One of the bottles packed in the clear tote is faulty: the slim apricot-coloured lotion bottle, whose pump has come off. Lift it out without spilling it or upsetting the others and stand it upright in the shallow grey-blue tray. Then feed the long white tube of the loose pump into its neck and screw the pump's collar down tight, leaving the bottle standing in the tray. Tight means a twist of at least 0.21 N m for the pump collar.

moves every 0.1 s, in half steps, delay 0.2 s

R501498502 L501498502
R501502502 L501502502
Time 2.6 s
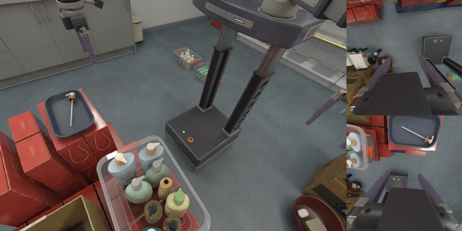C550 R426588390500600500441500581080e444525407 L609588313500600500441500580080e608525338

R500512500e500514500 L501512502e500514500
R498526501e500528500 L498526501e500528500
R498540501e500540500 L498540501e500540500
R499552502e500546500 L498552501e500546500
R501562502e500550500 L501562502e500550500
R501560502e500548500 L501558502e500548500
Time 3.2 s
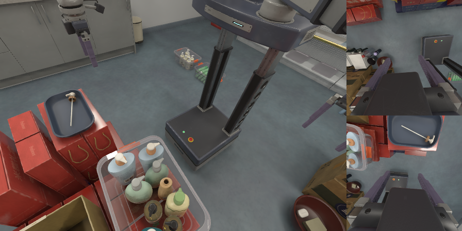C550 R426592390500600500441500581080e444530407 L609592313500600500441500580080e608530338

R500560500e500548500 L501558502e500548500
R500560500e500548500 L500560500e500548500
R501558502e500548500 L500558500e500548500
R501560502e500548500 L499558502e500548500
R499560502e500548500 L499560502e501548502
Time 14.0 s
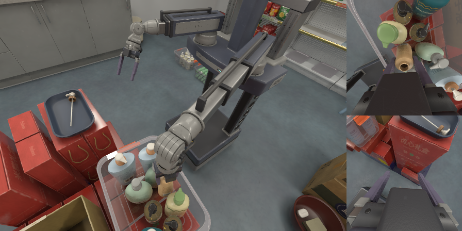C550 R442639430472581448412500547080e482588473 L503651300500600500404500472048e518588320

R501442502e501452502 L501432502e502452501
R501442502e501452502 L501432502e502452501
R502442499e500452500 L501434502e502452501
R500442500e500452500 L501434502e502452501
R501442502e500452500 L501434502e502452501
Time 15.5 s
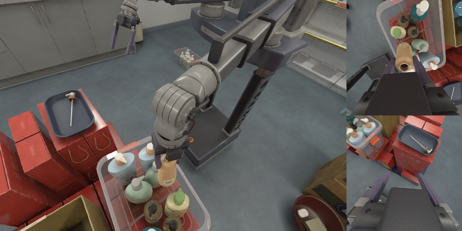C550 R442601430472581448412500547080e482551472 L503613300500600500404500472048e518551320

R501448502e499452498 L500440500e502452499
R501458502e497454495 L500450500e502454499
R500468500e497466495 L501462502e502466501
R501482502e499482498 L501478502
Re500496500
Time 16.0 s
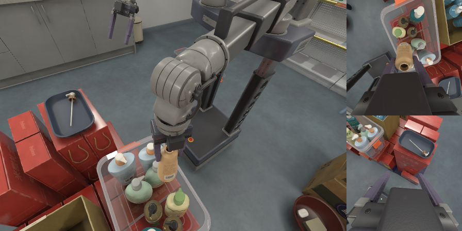C550 R442589430473582449412500547080e482538472 L502601299500600500404500472048e518538320

hold
hold
hold
L486496510500506500500
L468496521500514500500
L453496531500520500500
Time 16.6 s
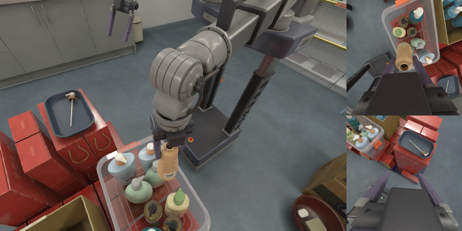C550 R442587430473582450412500547080e481536472 L502599300500600500404500472048e517536320

L445496535500522500500
L439496541501524502500
L433496545501526502500
L426496549500528500500
L418496551500532500500
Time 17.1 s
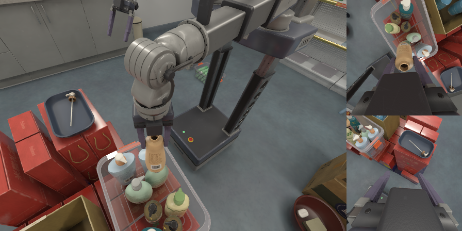C550 R441587430473582450412500547080e481536472 L491599307500600500401500487048e508536326

L415496554500534500500
L413496554501534502500
L410496557500534500500
L406496560500536500500
L405496561500538500500
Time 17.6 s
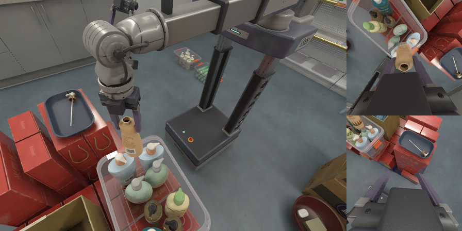C550 R441587430473582450412500547080e481536472 L471599320500600500401500515048e490536336

L405496561501538502500
R502498499 L405496561501538502500
L406496560500536500500
L406496560500536500500
L410498557500536500500
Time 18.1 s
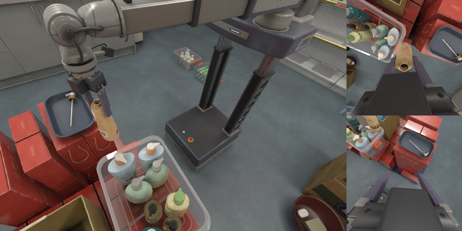C550 R441587430473582450412500547080e481536472 L447599335500600500411500545048e468536348

L413498554501534502500
L417496553501534502500
L422496550500530500500
L428496546500530500500
L436496540500526500500
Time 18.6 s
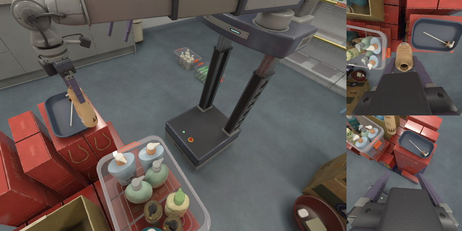C550 R441587430473582449412500547080e481536472 L424599349500600500428500570048e447536359

L444496538501524502500
L453496531501518502500
L462496527500516500500
L477496514
L491496506500504500500
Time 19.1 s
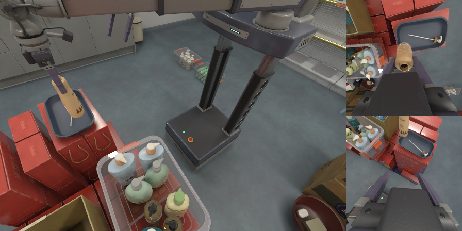C550 R441587430473582449412500547080e481536472 L408599359500600500446500584048e432536368

hold
hold
hold
R502502501 L502500501
R502514501e500518500 L502512501e501518502
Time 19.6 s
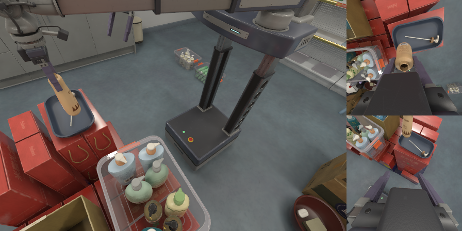C550 R441587430473582449412500547080e481536472 L405599361500600500449500586048e429536370

R502532499e500532500 L502530501e501532502
R502548499e497544497 L502546499e501544502
R502558499e497550495 L502556499e501550502
R502558501e497550495 L502558499e501550502
R502556501e497548497 L502556499e501548502
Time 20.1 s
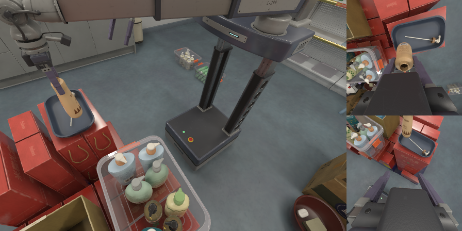C550 R441593430473582450412500547080e481541471 L405604361500600500449500586048e429541370

R502554501e498548499 L502554499e501548502
R502552499e500548500 L502554499e501548502
R502544499e501548504 L502546501e501548502
R502528501e503536505 L502530501e501536502
R502510501e501516504 Le501516502
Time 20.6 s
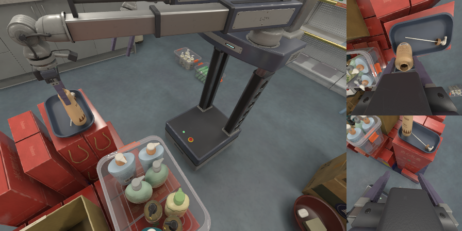C550 R441606430474583450412500547080e481554471 L405617361500600500449500586048e429554370

Re500502500 L502496499
hold
hold
hold
L502498501498500501532
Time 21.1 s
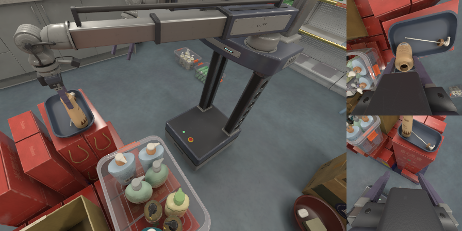C550 R441610430473582449412500547080e481558472 L405621361500600500449500586048e429558370

hold
hold
L500498500
hold
hold
hold
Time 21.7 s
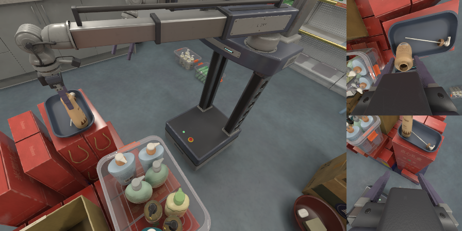C550 R442610430473582449412500547080e482558472 L405621361500600500449500586059e429558370

hold
R495498497500498500465 L504498501499500502500
R483500490502494499500 L507498502496500507500
R468502480502488499500 L512496507492500515500
R452504469504482499500 L517494510489500520500
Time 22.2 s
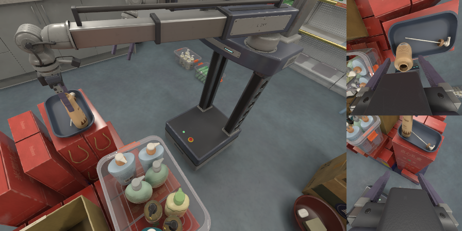C550 R441610430473582449411500547080e481558472 L405621361500600499449500586080e429558370

R438504463504476499500 L522490513484500525500
R426504458504472499500 L526484512481500530500
R422502455504472499500 L533480514482502532500
R421500453502470499500 L542478516485504529500
R421500453501470498500 L557480518490508523500
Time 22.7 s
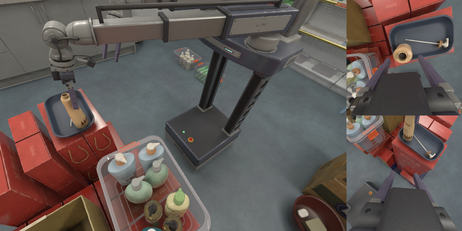C550 R428611422483584448405500531048e463558465 L409620363482598489449501586080e444558379

R419498453499468498500 L579484518494514518500
R421498453500468500500 L597488515499516513500
R424496454498468501500 L604490516498518509500
R423494452498468501500 L604490516498518509500
R422494455496470499500 L602490516498516509500
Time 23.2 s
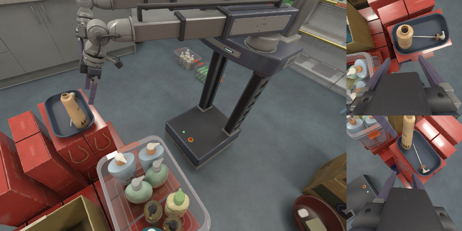C550 R408611411498584447400501505045e433558454 L425616367463591484457498590080e472558386

R422494455496470499500 L604488516498516509500
R428492457496472499500 L604488518496514509500
R441492464496474501500 L604486516497514511500
R456492475496480501500 L602486516497512511500
R471494483496488501500 L599486515494512510500
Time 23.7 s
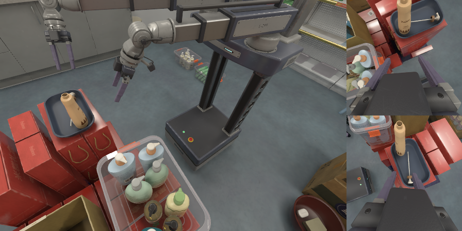C550 R388611400513583446402501478045e404558443 L451614371454588488470497595080e503558389

R487496491 L593486514494510508500
L580488512494508508500
R502498499500500500500 L560490509496506507500
L539492506
L519496503
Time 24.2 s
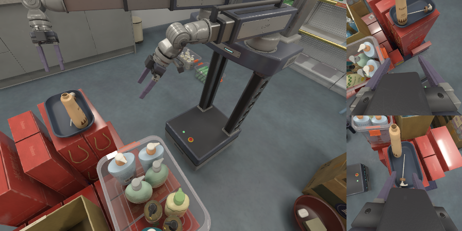C550 R381610396518582446405500469045e394558439 L474611375446583489480499598080e530558394

L506498500
hold
hold
hold
hold
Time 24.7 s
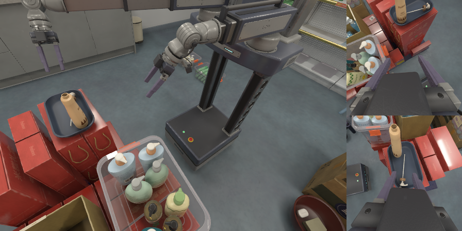C550 R381610396518582446405500469045e394558439 L479610375444582489481500598080e536558395

hold
R502496501
hold
hold
R502498499
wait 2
R501498498
R500498494
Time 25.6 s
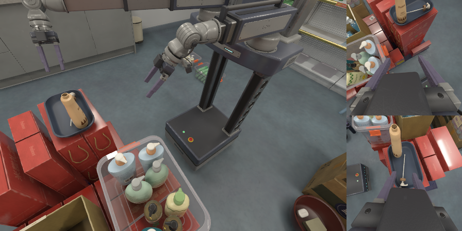C550 R382610396518582446405500469045e394558439 L479610375444582489481500598080e536558395

R500498494
hold
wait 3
R502500499 L500500500
R502508499e500510500 L500508500e501510502
R502520499e500522500 L502520499e501522502
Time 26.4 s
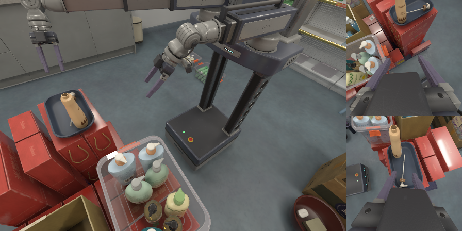C550 R381610395518582446405500469045e394558438 L479610375444582489481500598080e536558395

R500534500e501536502 L502534499e502536501
R500546500e500544500 L502546499e498544501
R500556500e503548495 L500556500e494548500
R502558499e503548495 L501558502e494548500
R502556499e503548497 L502556501499500502500e496548499
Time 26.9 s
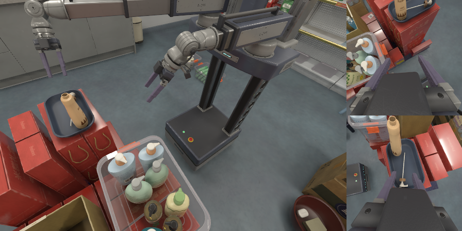C550 R381618395518582446405500469045e394565438 L479618375444582489481500598080e536565395

R502556501e502548499 L502556501e498548501
R501552502e502548499 L502554499e498548501
R500552500e501548502 L500554500e499548498
R500554500e500548500 L502554499e499548498
R502554499e502548499 L502554499e498548499
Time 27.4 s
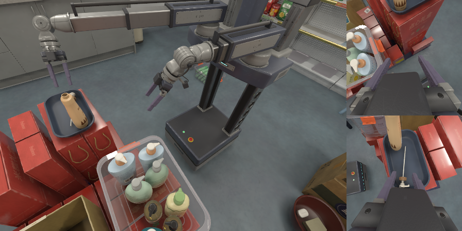C550 R381631395517583447405500469045e394577437 L479631375445583489481500598080e535577395

R502554499e502548499 L502554499e498548499
R502552499e502548501 L500554500e498548499
R501552502e501548502 L500554500e500548500
R501552502e501548502 L501554502e500548500
R502548501e501548502 L502550501e502548499
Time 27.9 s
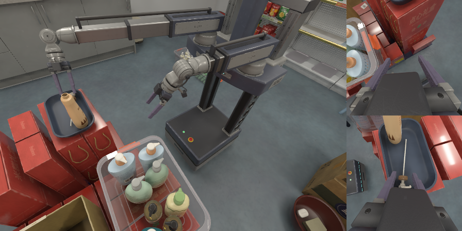C550 R381643394517583447405500469045e394590437 L479643375445583489481500598080e535590395

R502540499e500548506 L502540499e507548502
R502526499e500534506 L502528499e506534500
R500510500
hold
hold
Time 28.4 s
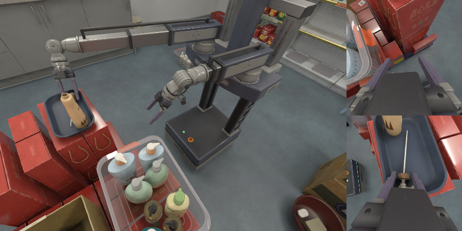C550 R381653395518582445405500469045e394601438 L479653375444582489481500598080e536601395

R502498499500500500460
R502498499500500500460
R502498499500500500460
hold
R500498500500500500460
R500498500500500500465
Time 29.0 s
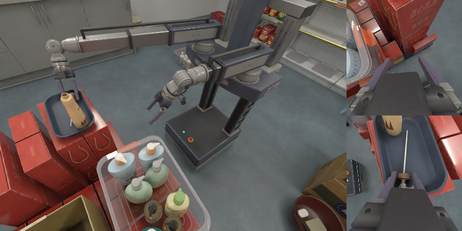C550 R382653395518582446405500469039e394601438 L479653375444582489481500598080e536601395

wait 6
R501496502 L500496500
R501490502e502494501 L500492500e500494500
R502482499e502484501 L500482500e500484500
R502470499e502474499 L502472499e500474500
R502462499e502466499 L502462499e500466500
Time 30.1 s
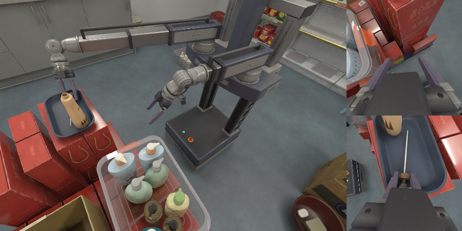C550 R381653395518582445405500469031e394601438 L479653375444582489481500598080e536601395

R501454502e501458502 L502454501e502458499
R502446499e501452504 L501446502e502452501
R502438499e500452506 L502440499e506452500
R502434499e500452508 L502436499e508452500
R501436502e500452506 L502438499e506452500
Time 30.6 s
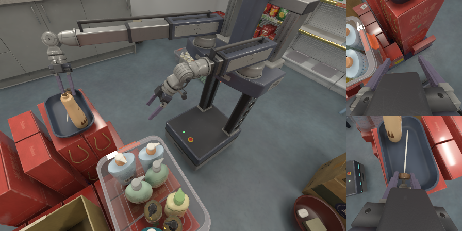C550 R381644395518582446405500469031e394592438 L479643375444582489481500598080e536592395

R502442499e501452502 L500442500e502452499
R502440499e501452502 L500442500e500452500
R501442498e502452501 L500442500e500452500
R500442500e501452502 L502442501e502452499
R502442499e502452501 L502444499e502452499
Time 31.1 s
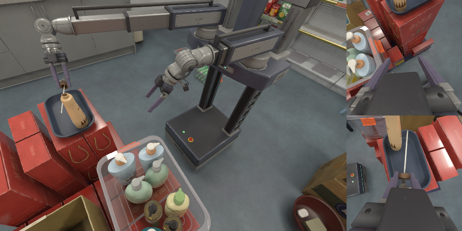C550 R381630395518581444405500469031e393579439 L479630375442581489481500598080e537579395

R502442499e501452502 L502442499e502452499
R502442499e501452502 L500442500e500452500
R500440500e501452502 L501442502e502452499
R501442502e501452504 L502442499e502452499
R502442501e501452504 L502442499e502452499
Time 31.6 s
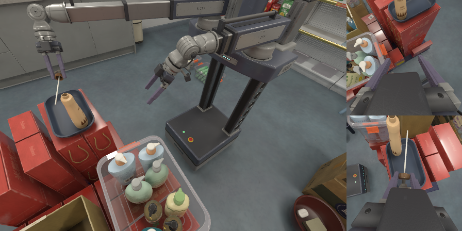C550 R381618395518581444405500469031e393567439 L479618375442581489481500598080e537567395

R502442499e502452501 L502442499e502452499
R502442499e502452501 L501444502e500452500
R500440500e501452502 L500442500e502452499
R502442499e501452502 L502444499e500452500
R502442499e501452502 L502442499e502452499
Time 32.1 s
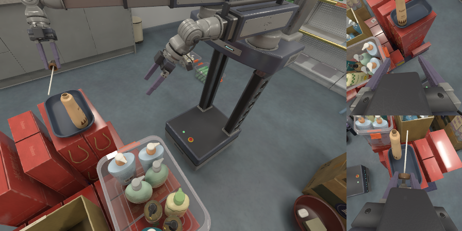C550 R381605395518581444405500469031e393554439 L479605375442581489481500598080e537554395

R502442499e502452501 L502444499e502452499
R502440501e501452504 L500442500e502452499
R501442502e501452502 L502444501e502452499
R502440499e501452504 L502440501e502452501
R502442499e501452502 L502442501e502452499
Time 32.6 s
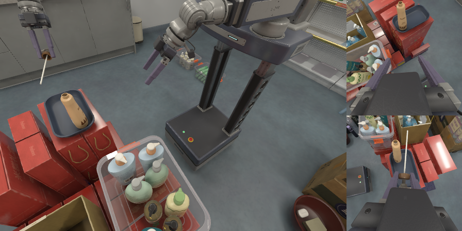C550 R381593395518581444405500469031e393542439 L479593375442581489481500598080e537542395

R502446499e502452499 L500446500e498452499
R500454500e503452495 L500456500e491452496
R500466500e503464495 L500466500e493464498
R502478499e502478499 L502478499e498478499
hold
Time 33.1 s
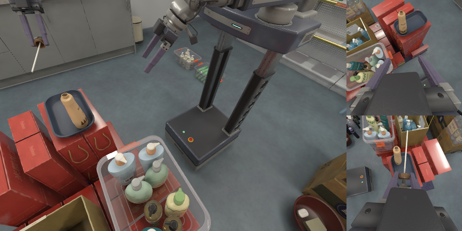C550 R381581395518582445405500469031e394530438 L479581375443582489481500598080e536530395

hold
hold
R503496497501508496500
R507494494501516487500
R511492487503524481500
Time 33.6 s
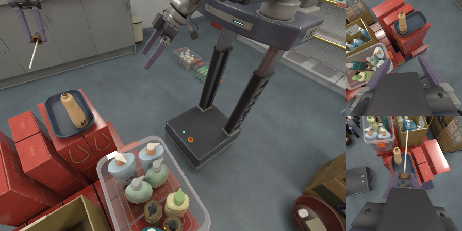C550 R381578395518582446405500469031e394527438 L479578375444582489481500598080e536527395

R514492484505532474500
R517492479508538467500
R519490476509542462500
R518490474509544462500
R519490476509544462500
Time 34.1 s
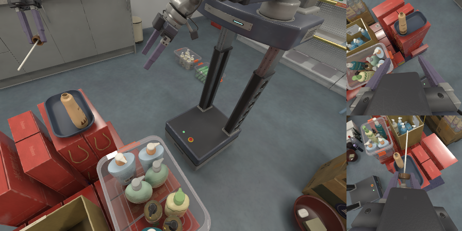C550 R384577391520580444402519491031e395527436 L479578375444582489481500598080e536527395

R519490476509544462500
R519488476510542462500
R519490476510542460500
R519488476512542460500
R519488476512540460500
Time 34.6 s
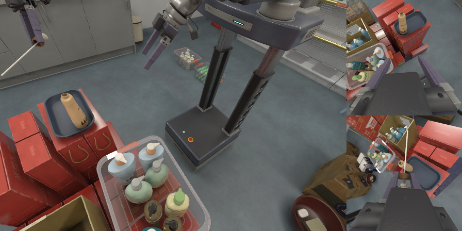C550 R388576385525577442417548529031e396527432 L479578375444582489481500598080e536527395

R519490476512540461500
R519490476514542461500
R519488476514542461500
R519488476514540459500
R519488476514538459500
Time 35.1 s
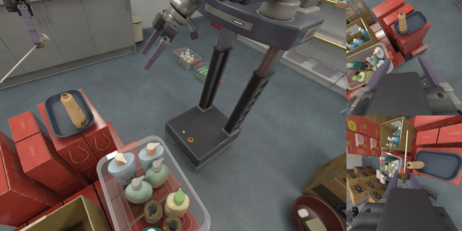C550 R392574379530574440453566559031e397527427 L479578375444582489481500598080e536527395

R519488476516538458500
R519488476516538458500
R519488476516538458500
R519488476518538458500
R519488476518538458500
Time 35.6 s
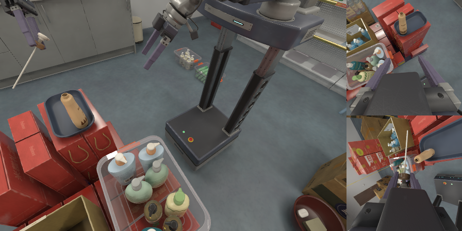C550 R396571373535571438501566576031e397527423 L479578375444582489481500598080e536527395

R519488476520538457500
R519488476520536459500
R519488476520536459500
R519488476520536457500
R519488476520536457500
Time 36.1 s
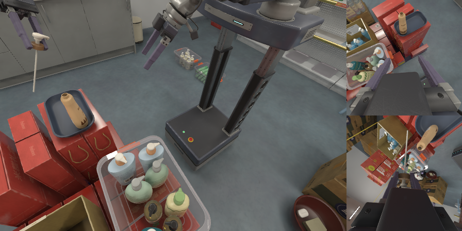C550 R401569367540567437546544577031e398527418 L479578375444582489481500598080e536527395

R517488479521532461500
R516490481518528466500
R513490486514522474500
R510492489511516478500
hold
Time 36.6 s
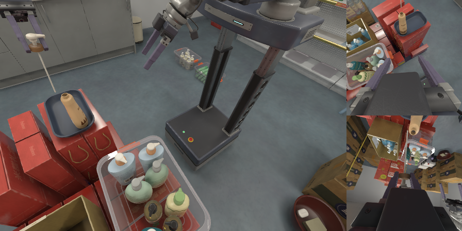C550 R405567361544564437576511564031e399527414 L479578375444582489481500598080e536527395

hold
R502498499500500500500
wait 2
R502500501 L501500502
R502508501e501512502 L501510502e500512500
R501520502e501524502 L502522501e500524500
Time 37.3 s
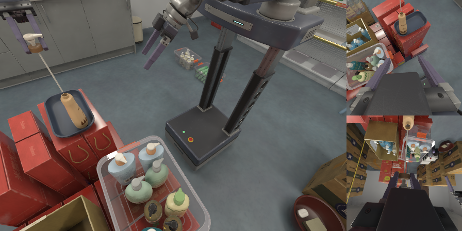C550 R406566360545562437581500558031e399527412 L479578375444582489481500598080e536527395

R500534500e500536500 L502536499e499536498
R500546500e502544499 L502546499e498544499
R502558499e505548497 L500558500e493548498
R502560501e505548497 L501560502e491548498
R502558501e503548497 L500558500e493548498
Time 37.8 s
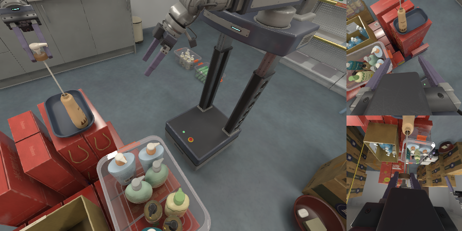C550 R406574360545563437581500558031e399533412 L479586375444582489481500598080e536533395

R501552502e502548499 L502554501e499548498
R500552500e502548499 L502556499e499548498
R502550499e500548500 L502554501e500548500
R502552499e502548499 L502556499e498548499
R502550501e502548501 L502552501e500548500
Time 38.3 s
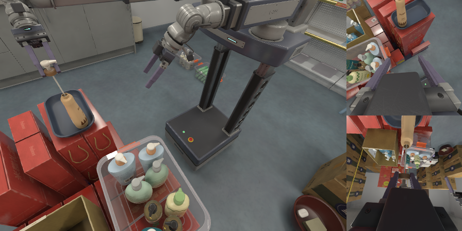C550 R406588360545564437581500558031e400546412 L479599375445583489481500598080e535546395

R501550502e501548502 L500552500e499548498
R501552502e500548500 L500554500e498548499
R500552500e500548500 L500554500e498548499
R502550499e502548499 L502554501e500548500
R502544499e501548502 L502548501e504548501
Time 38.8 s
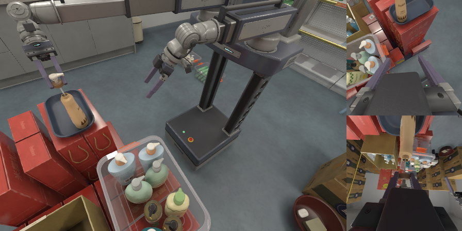C550 R406600360545564437581500558031e399558412 L479612375445583489481500598080e535558395

R502536501e499546504 L502538501e507546502
R501522502e499530504 L500524500e504530501
hold
hold
L502496501
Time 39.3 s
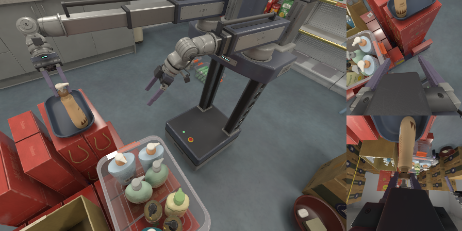C550 R406609360546562436581500558031e399570412 L479621375444582489481500598080e536570395

hold
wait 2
R502502499 L502502499
R502508499e502510499 L502508499e499510498
R502512499e500514500 L500512500e499514498
R501508502e501510502 L500508500e500510500
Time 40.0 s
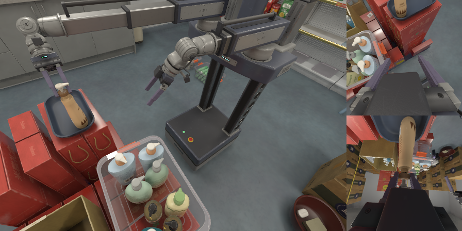C550 R406609360545562436581500558031e399570412 L479621375444582489481500598080e536570395

hold
L502498501
hold
hold
hold
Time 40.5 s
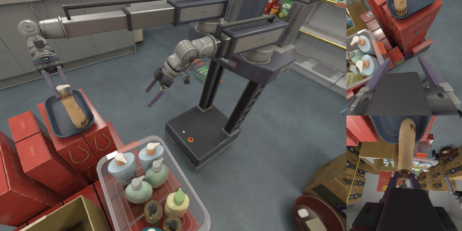C550 R406611360545562436581500558031e399572412 L479623375444582489481500598080e536572395

R502498499500500500540
R502498499500500500540
R502498499500500500540
R500496500500500500540
R500496500500500500537
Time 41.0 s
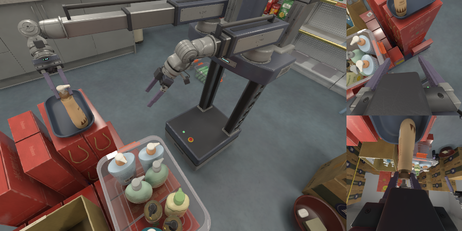C550 R406611360545563437581500558034e399572412 L479623375444582489481500598080e536572395

hold
R502498501
hold
hold
hold
